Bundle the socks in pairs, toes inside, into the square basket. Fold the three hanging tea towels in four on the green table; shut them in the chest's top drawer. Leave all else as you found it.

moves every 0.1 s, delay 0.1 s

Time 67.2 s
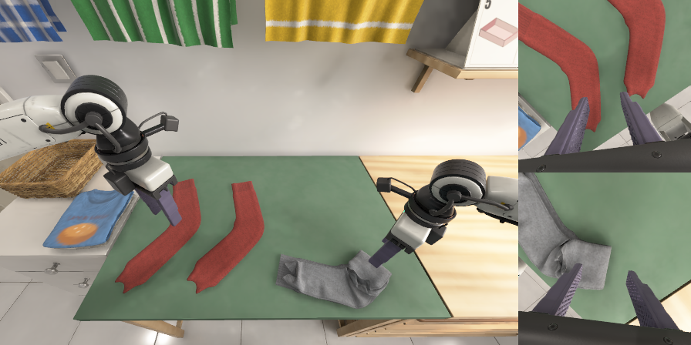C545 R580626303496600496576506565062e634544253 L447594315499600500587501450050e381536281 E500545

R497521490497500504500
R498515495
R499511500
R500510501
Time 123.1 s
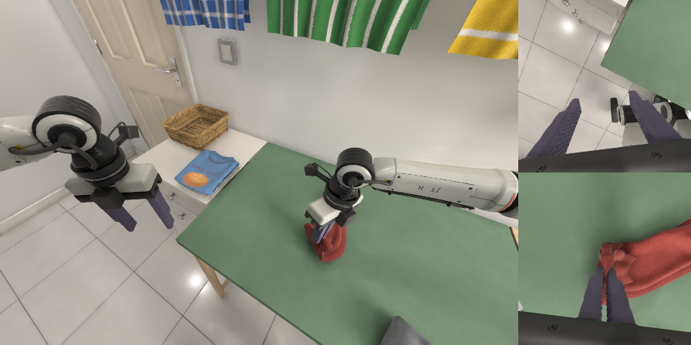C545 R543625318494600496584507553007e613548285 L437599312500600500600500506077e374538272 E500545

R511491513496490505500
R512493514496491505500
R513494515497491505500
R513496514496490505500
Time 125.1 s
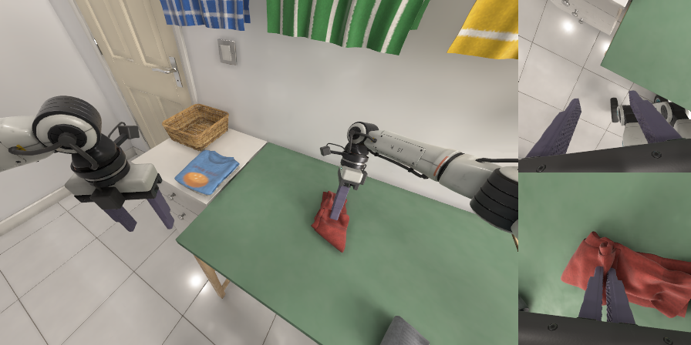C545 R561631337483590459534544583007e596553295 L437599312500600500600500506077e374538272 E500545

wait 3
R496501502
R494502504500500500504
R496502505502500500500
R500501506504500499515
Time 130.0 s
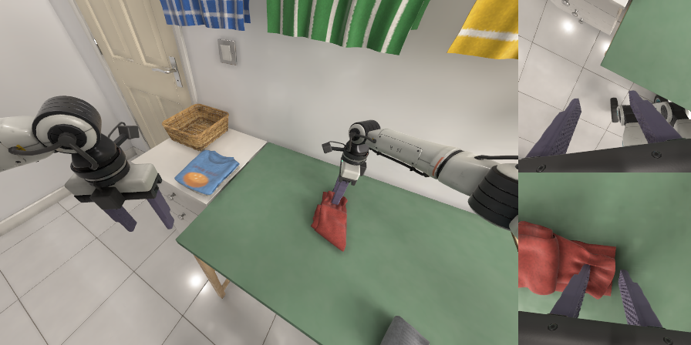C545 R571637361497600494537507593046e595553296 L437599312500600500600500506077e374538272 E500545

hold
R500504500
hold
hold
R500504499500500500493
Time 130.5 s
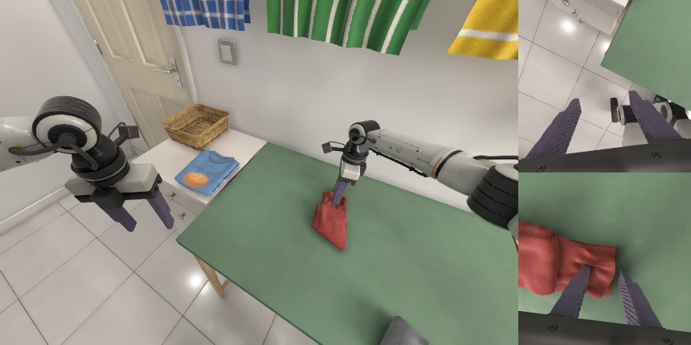C545 R571637362497600493537507593046e595553296 L437599312500600500600500506077e374538272 E500545

R499504498
R499504496500499499485
R499504495
R498504495500500500481
R500504498
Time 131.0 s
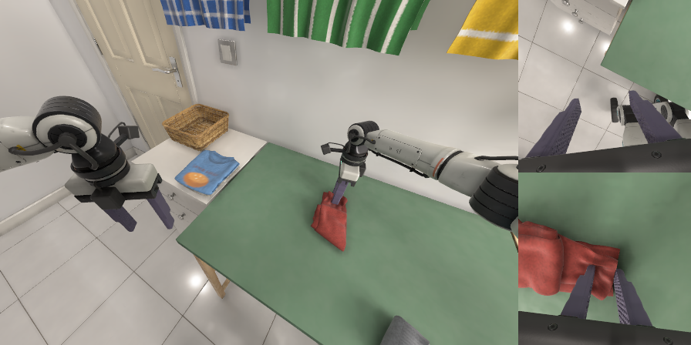C545 R571637360498600493536507593023e596553296 L438599312500600501600500506077e374538272 E500545

R500504497500500500492
R499504496
R499504497501500500493
R499504496500500500500
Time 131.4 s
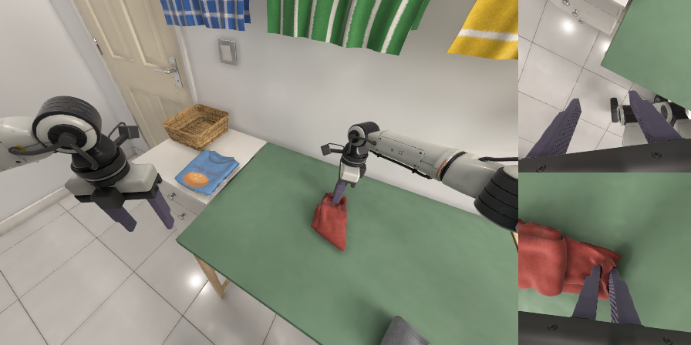C545 R570637359498600494536507593009e598552295 L437599312500600500600500506077e374538272 E500545

R499505496
R499504495
R499504495
R499505496499500500495
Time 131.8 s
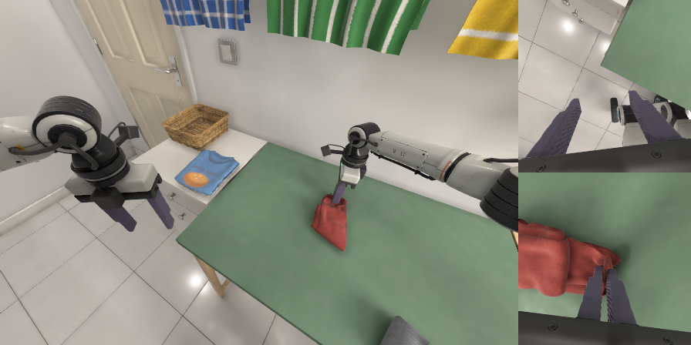C545 R570637358498600494537506593008e599552294 L437599312500600500600500506077e374538272 E500545

hold
hold
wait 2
R499497498503500499500
R498492495506500498500
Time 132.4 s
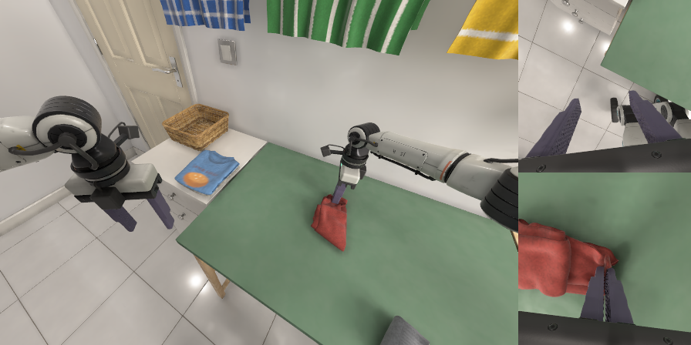C545 R570637358498600494537506593004e600552293 L437599312500600500600500506077e374538272 E500545

R498489493508500498500
R497487492508500497500
R496486491508500497500
R496486490508500497500
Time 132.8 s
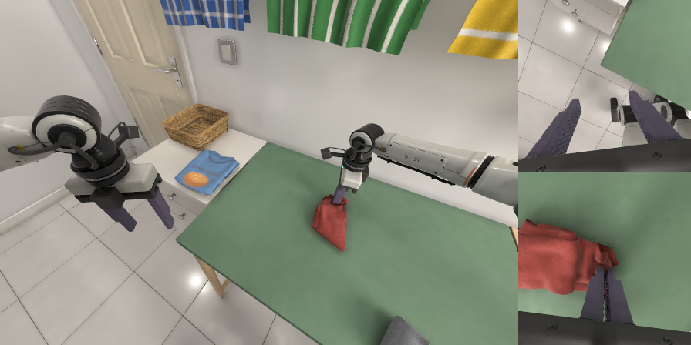C545 R568632354503600507537493593004e609549288 L437599312500600500600500506077e374538272 E500545

R495487488508500497500
R494489487507500497500
R494491486507500497500
R494492485508500497500
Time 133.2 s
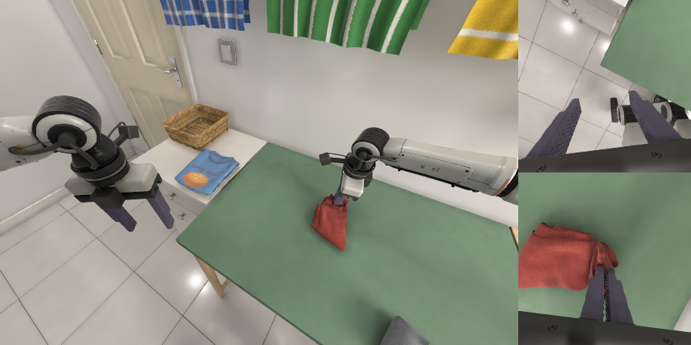C545 R566626349507598519536479591004e614546284 L437599312500600500600500506077e374538272 E500545

R493493485508500497500
R493495485508500497500
R494498485507500497500
R495501486507500497500
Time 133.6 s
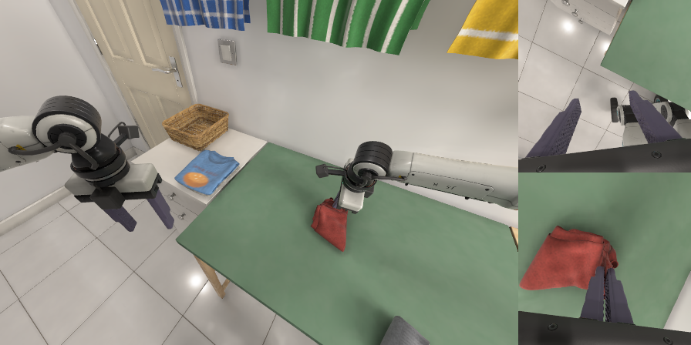C545 R563624342512594532535466588004e617546280 L437599312500600500600500506077e374538272 E500545

R495503488508500497500
R495504489508500496500
R496506491508500496500
R497508493508500497500
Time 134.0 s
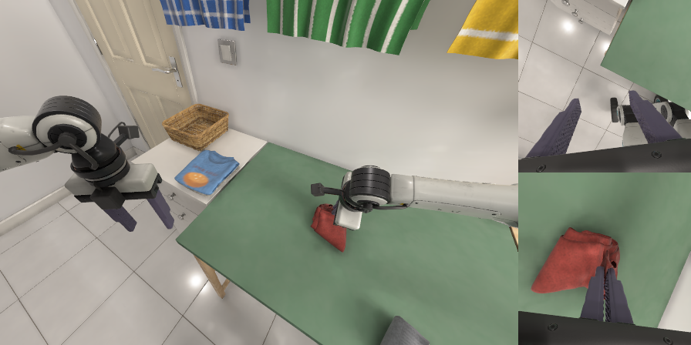C545 R561625337517589543532454583004e617549280 L437599312500600500600500506077e374538272 E500545

R498510495508500497500
R498510497508500497500
R499507498505500498500
hold
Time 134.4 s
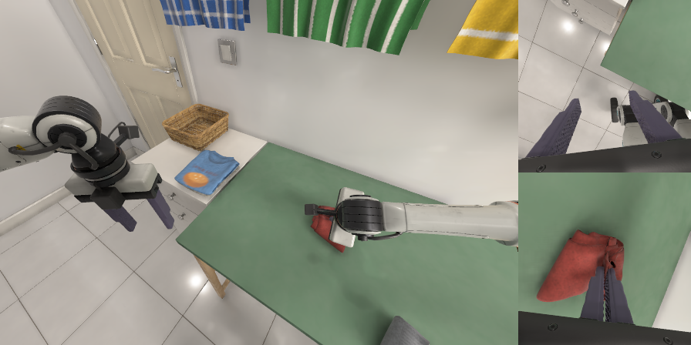C545 R560629335521583553530444577004e616553280 L437599312500600500600500506077e374538272 E500545

hold
hold
R497503498
R494505495500500500510
R495504494498500501505
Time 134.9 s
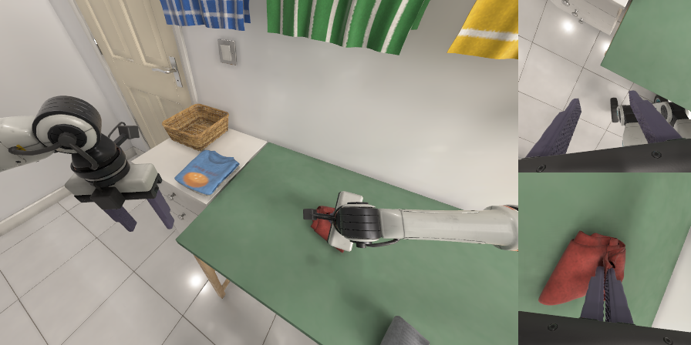C545 R559630334521582553530443577004e615555281 L437599312500600500600500506077e374538272 E500545

R497502495495500502513
R499501496493500503500
R499501495492500503512
R498501495493500503500
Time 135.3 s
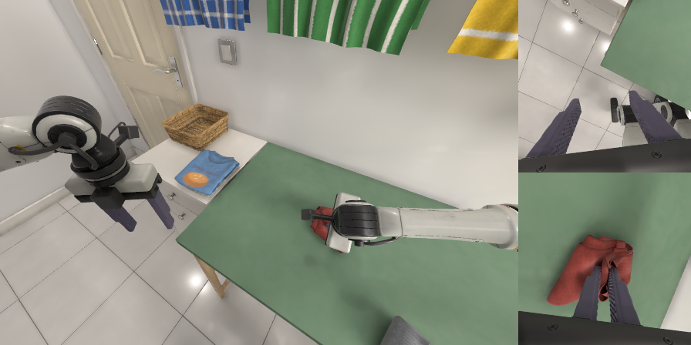C545 R558631332518587546532451581008e615553280 L437599312500600500600500506077e374538272 E500545

R498501495493500503500
R497500494493500503500
R496500492493500503500e500493502
R497501491492500503500e499494502
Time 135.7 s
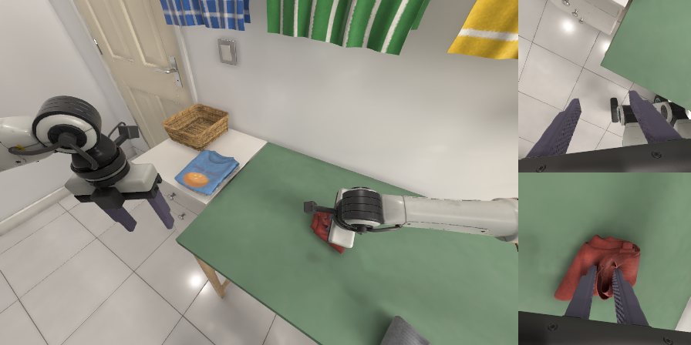C545 R556631329514592536534461586026e616551280 L437599312500600500600500506077e374538272 E500545

R497501491492500503500
R497500491492500503500
R497498491492500503506
R497491494492501503500
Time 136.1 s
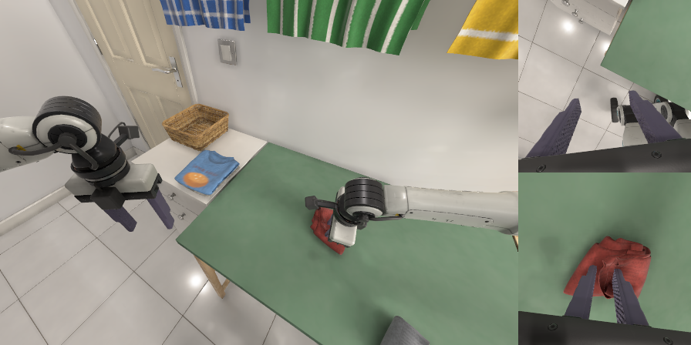C545 R555631325509596525536474590026e616550280 L437599312500600500600500506077e374538272 E500545

R498483497493502503512
R499479498493502503500
R500478498493502503520
R503477499493505503500
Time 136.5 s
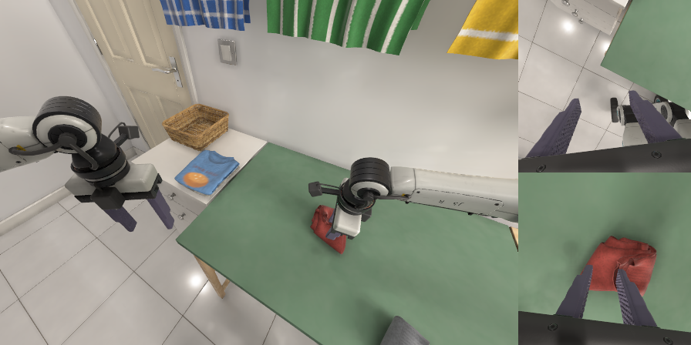C545 R554624323505599514539485591048e617546280 L437599312500600500600500506077e374538272 E500545

R507477500492508503519
R507475501492509503500
R507477501493508503500
R504486501496505502500
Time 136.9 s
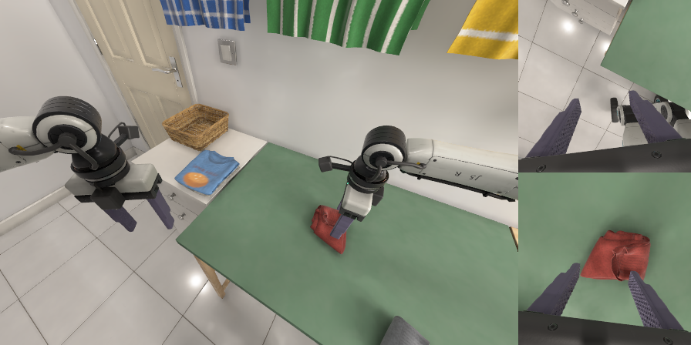C545 R557613324501600502550498587077e618542280 L437599312500600500600500506077e374538271 E500545

hold
hold
R500500500
B500500499
